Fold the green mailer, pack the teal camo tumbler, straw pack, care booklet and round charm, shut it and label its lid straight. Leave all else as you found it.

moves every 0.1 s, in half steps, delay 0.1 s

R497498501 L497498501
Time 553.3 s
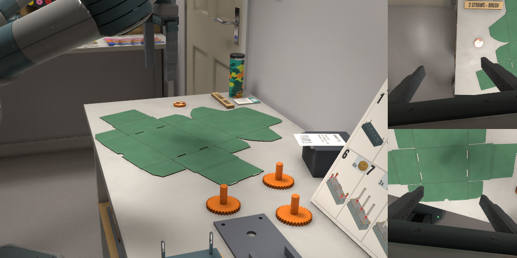C520 R478570539500600500545500411128e465517456 L473555664500600500545500411128e389502671

B499497500
B498489501
B496478502
B495467503
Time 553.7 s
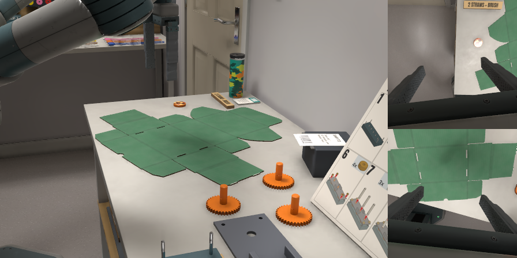C520 R479570537500600500545500411128e465517454 L473555663500600500545500411128e389502670

B493457503
B491449504
B490442505
B489436506
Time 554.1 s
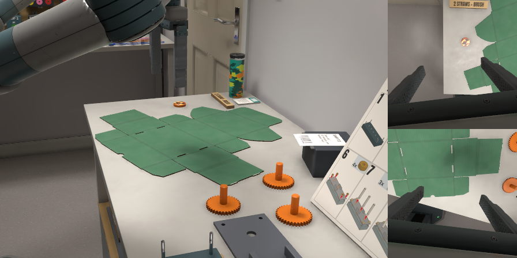C520 R484570520500600500546500411128e471517440 L478555646500600500546500411128e393502654

B489432506
B488431505
B489431505
B489432505
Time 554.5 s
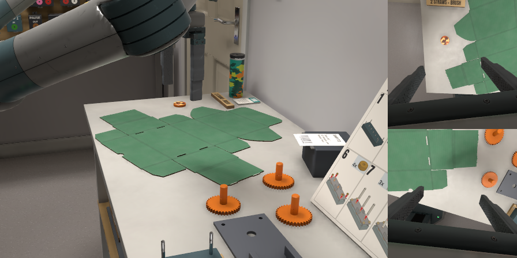C520 R493570495500600500547500412128e481517415 L485555621500600500547500412128e400502628

B490436506
B490442505
B491449504
B492458503
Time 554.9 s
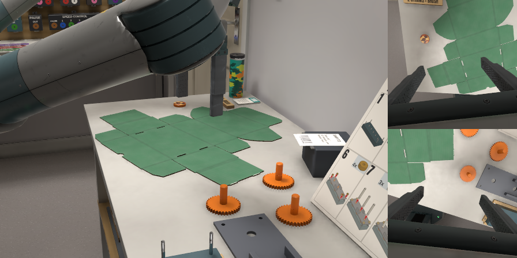C520 R502570472500600500549501413128e491517392 L492555598500600501548501413128e407502604

B494468503
B496478502
L495500504 B498489501
hold
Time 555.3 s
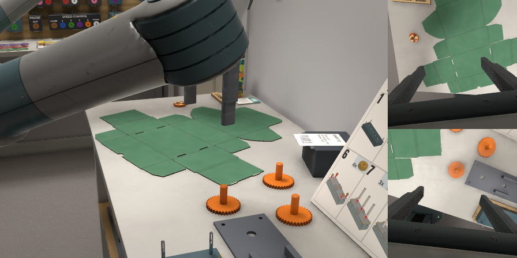C520 R506570462500600500549501413128e497517379 L495555587500600501549501413128e410503590

hold
hold
hold
hold
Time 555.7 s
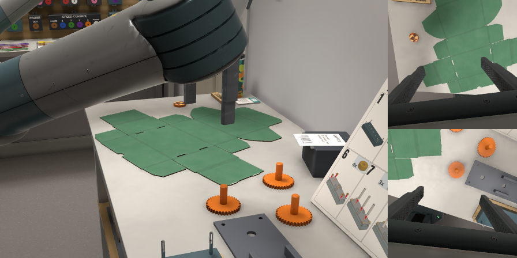C520 R506570462500600500549500413128e497517379 L494555588500600500549500413128e410503590

hold
hold
hold
R476510539503498502460 L460520493500498500460
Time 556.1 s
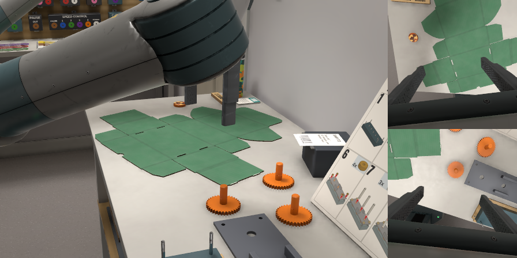C520 R506570462500600500549500413128e497517378 L495555587500600500549500413128e410502589

R452524576507496504460 L426542485500494500460
R432534611510492506460e528494580 L394558481500492500460e405498575
R424536622510492506460e528492592 L382564481498492499460e401500573
R423538624512492507460e525494597 L379566477498492499460e403504565
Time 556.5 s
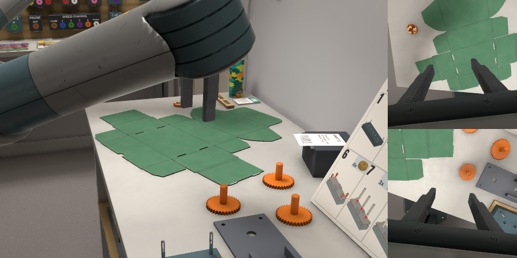C520 R499574474498600504551504414061e499517385 L484562585500600501552501414068e402502596

R425540620511492509460e525500602 L381566474497492501460e409510559
R426540621511492509465e524504603 L382568472497492501460
R426538621512492507500e520508606 L381566474497492501484
R426538621512492507500e517512608 L381568474499492502500
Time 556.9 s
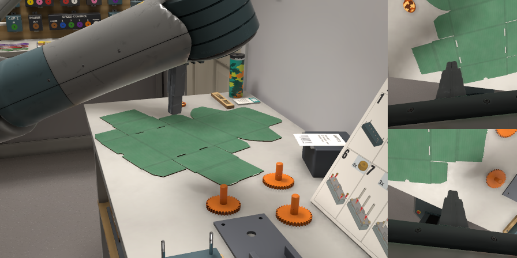C520 R486582496493599510555512417000e504515405 L463574580501600500556500417000e382503608

R425538620514492508500e514516609 L382566477499492502500
R426538621514492508500e510518612 L383566475499492502500
R427538620514492508500e506520611 L385568476499492502500
R430544614512492507500 L392572475499492502500
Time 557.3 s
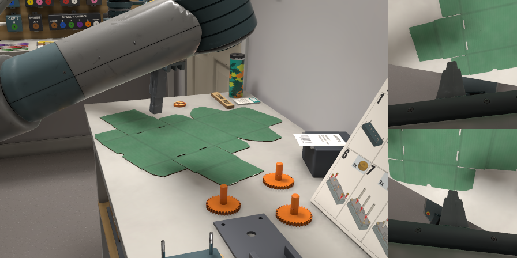C520 R475587513488598515558519421000e505517419 L446584577500600501559500419000e372505613

R437552602510494506500 L404576478499494502500
R453576574509496505500 L431592484
R473596544 L459602488
R488580516 L482580492
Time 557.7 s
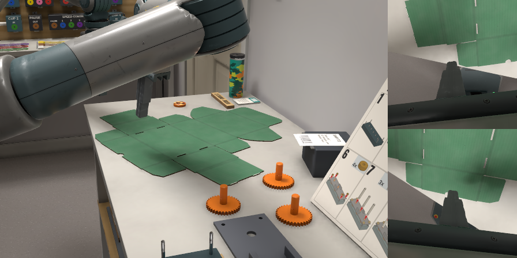C520 R465597529485597519560524424000e505521436 L432597574500600500562500421000e362511618

R496548502e507526508 L494544494500498500500
hold
hold
hold
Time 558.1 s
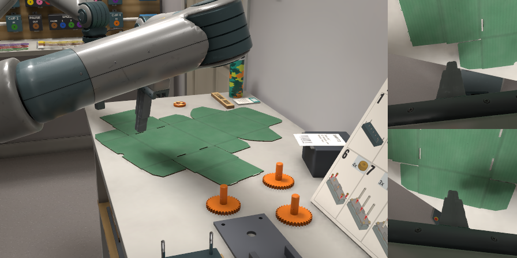C520 R465605531484597520560526424000e507527439 L431606574500600500562500422000e363516620

hold
R501498498
hold
R500496496 L500496496
hold
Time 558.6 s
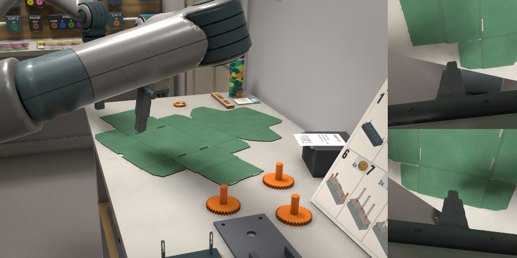C520 R465605531484597520560526424000e507527439 L431606574500600500562500422000e363516621

hold
hold
hold
R500530496
R500560496
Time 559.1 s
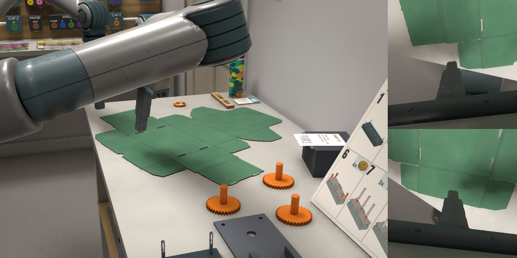C520 R465605530484597520560526424000e507527439 L431605573500600500562500422000e363516620

R501586494
R502586497 L499504497e505498499
R500572496 L499534497e515510502
R499556497 L500568496e527526506
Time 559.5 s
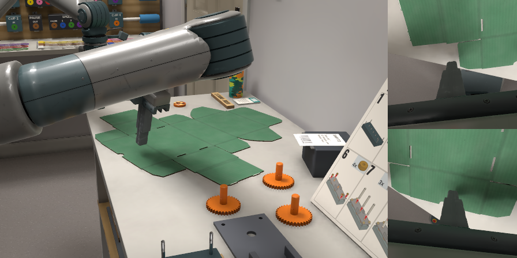C520 R465616530484597520560526424000e508534440 L431606574500600500562500422000e363516620

R499532497 L500594496e533552514
L501600494e535574520
L506574490e533564514
L511538485
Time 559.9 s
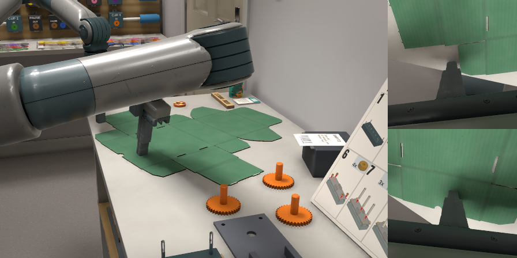C520 R465622530484597520560526424000e509537440 L431620573500600500562500422000e369525623

R499512497 L512498484
L510472487
L510458487
L514448480
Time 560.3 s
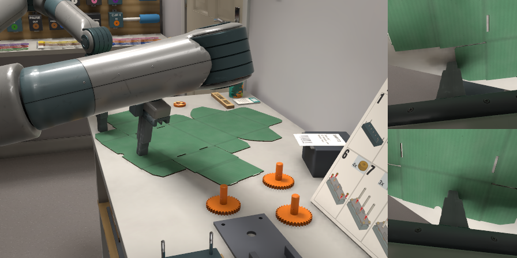C520 R465622530484597520560526424000e509537440 L432622571500600500562501422000e371526622

L520446472
L526446466
L530454460
L535462455e538470478
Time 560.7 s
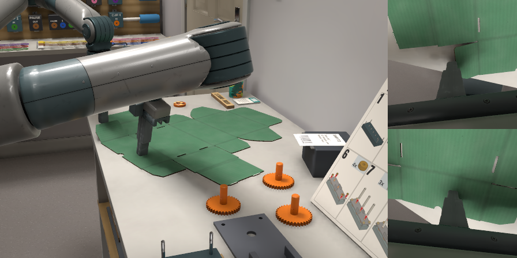C520 R465622530485597520560525424000e509537440 L435613568499600501563501422000e374520620

L537478452e546476476
L538492450e550484478
L538508450492502493500e539504488
L538524450485502489500e525522500
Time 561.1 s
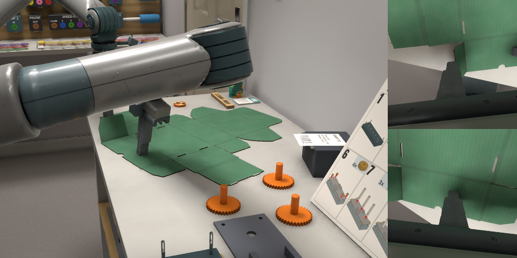C520 R465622530485597520560525424000e509537441 L439607562500600501563501422000e379516616

L536540454478502483500
L534556457474500481500
L532558461472500480500
L528544463475500479500
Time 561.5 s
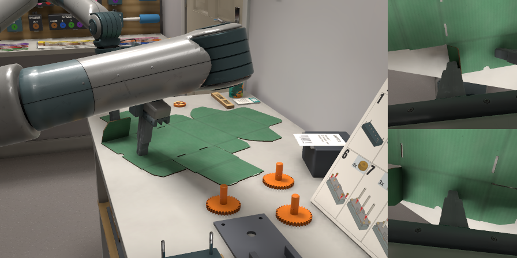C520 R465622530484597521560526424000e509538440 L445612555507599491562489422000e382521617

L521540471
R500506496 L515538478491500492500
R507480488498500499500 L508532486
R519454471495500497500e497464477 L505528491498500499500
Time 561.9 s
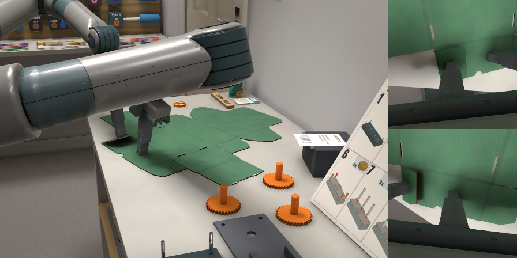C520 R465622530484597520560526424000e509537440 L449619550516597480560475424000e381529620

R544450440489500491500e498454455
R567464411485500487500e500460440
R586488390481500485500e502474428
R592500382478500483500e502480423
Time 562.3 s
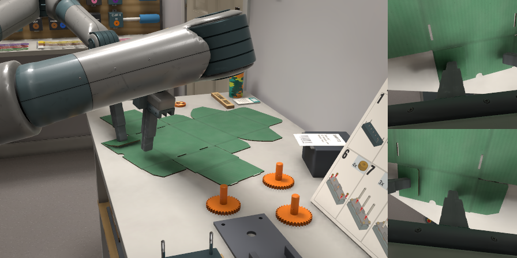C520 R471616523488598516561520423000e509531434 L450621549517596479560473425000e382530620

R594504379478500483500e500482424
R589504385478500483500e498484430
R564502417484500488500
R536500454
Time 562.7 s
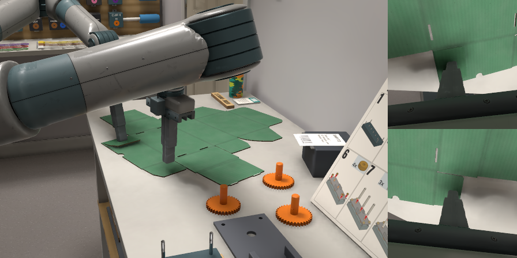C520 R486617504497600504562505422000e509528421 L450621549517596480560474425000e382530620

hold
hold
hold
hold
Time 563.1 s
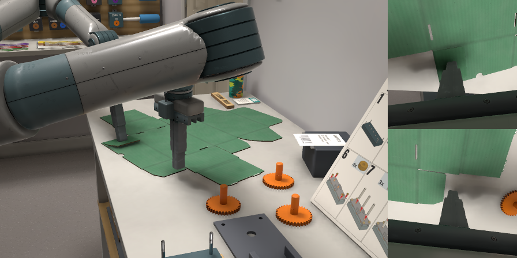C520 R491617498500600500562500422000e509528418 L450621549516597480560474425000e382530620

hold
hold
R497500501
hold
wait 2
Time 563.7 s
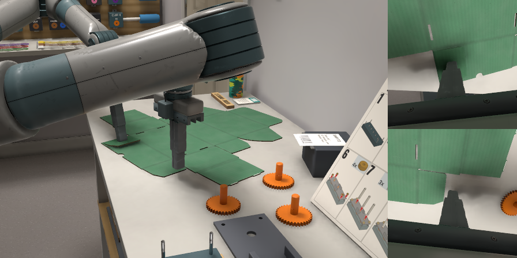C520 R490617498500600500562500422000e509528418 L450621549516597480560474425000e382530620

hold
R499526502
R498548503
R492548509
R489526515
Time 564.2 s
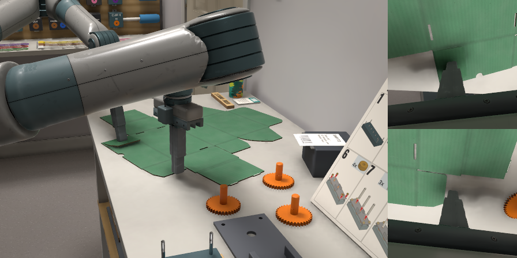C520 R490621499500600500562500422000e509530419 L450621549516597480560474425000e382530620

R488494514
R490474510
R490458510
R486448517e490468513
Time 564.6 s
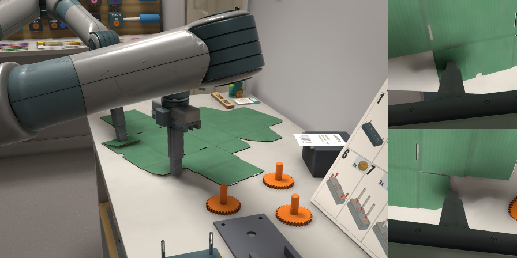C520 R489620500500600499562499421000e509530422 L450621549516597480560474425000e382530620

R479446525 L500512496
R472448533
R468456539
R466464543
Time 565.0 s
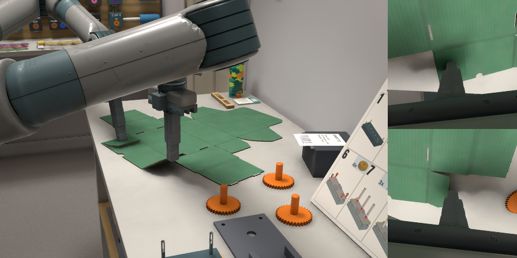C520 R486611504501600499562499421000e507524425 L450621549516597480560474424000e382530620

R463480545
R462494547
R461510549509498505500
R463518548515500511500e504522521
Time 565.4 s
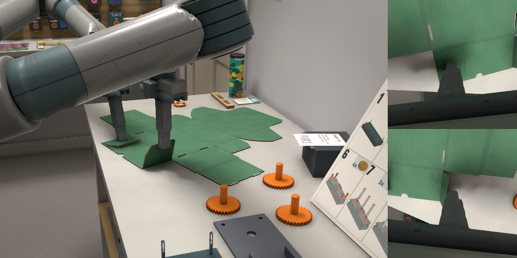C520 R481609510500600499562499421000e506522431 L450621549516597480560474425000e382530620

R464524544521500516500
R465530542526500519500
R468540539528500520500
R471544534526500519500
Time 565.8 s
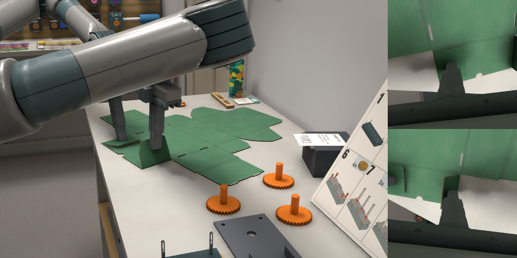C520 R475613518492599510562513422000e507527433 L450621549517597480560474425000e382530620

R479544525519500515500
R486540517 L498506499
R491534508 L490474510504500505500e497476494
R494528506 L479436525511500509500e485450489
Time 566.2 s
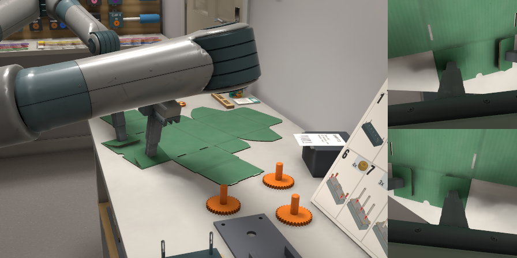C520 R472620522484597520560526424000e510536430 L450621549516597480560474425000e382530620

R497518501 L473404540516500512500e476430486
L478396547518500513500e478432483
L514420547e496454484
L557448542504502505500e521480484
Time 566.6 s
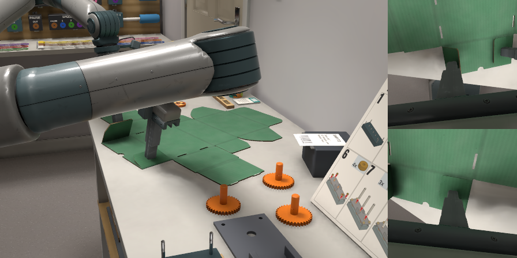C520 R471621522484597521560526424000e511537431 L447606556510599489562485423000e378519618

L594476537497502498500e542506487
L614496538493500496500e553522489
L620516540492500493500e562536489
L620530543494500494500e565542486
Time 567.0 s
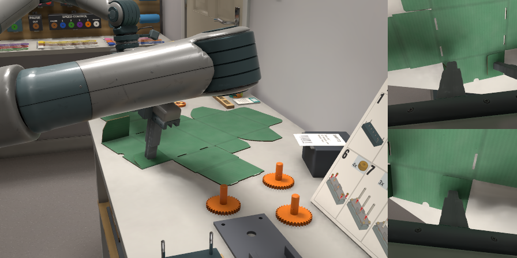C520 R471621523484597520560526424000e510537431 L461603562510599486561483423000e383520617

L618540544494500494500e568548486
L617544546495500493500e570552482
L617546546495498493500e572554479
L617546546495498493500e574558475
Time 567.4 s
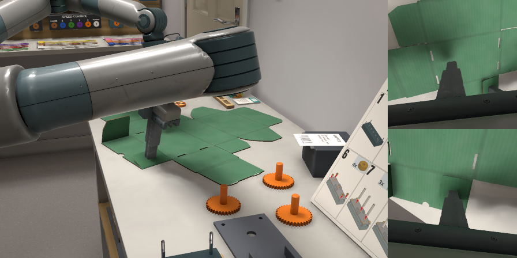C520 R471621523484597520560526424000e510537431 L480610569512598482560479423000e393527614

L613546544497498494500e574558471
L602548540497500494500e570560471
L572554527e552552477
R499508497498500499500 L539556516e533544487
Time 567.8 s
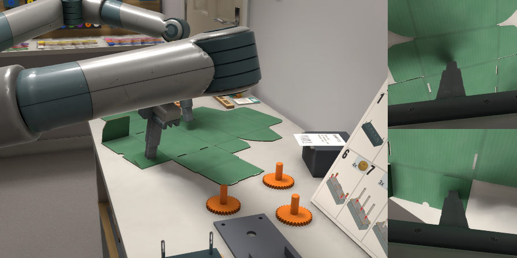C520 R471621523484597520560526424000e510537431 L498617576515597480560475424000e405536610

R508476486496500495500 L515542506e515528495
R520438472489500491500 L503524502e505516499
R535408458485500487500
R551398455479500484500e479416488
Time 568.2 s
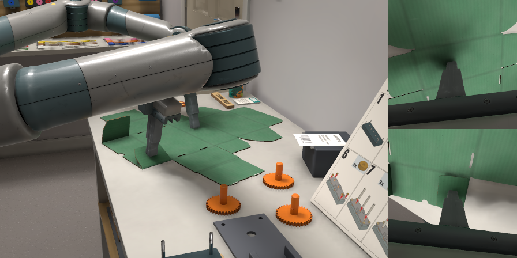C520 R473616520487598517561522423000e510535431 L501622577516597479560474424000e409540609

R572420470481500485500e482438495
R594444489484500488500e488464505
R611472508488500493500e496492516
R623490519490500494500
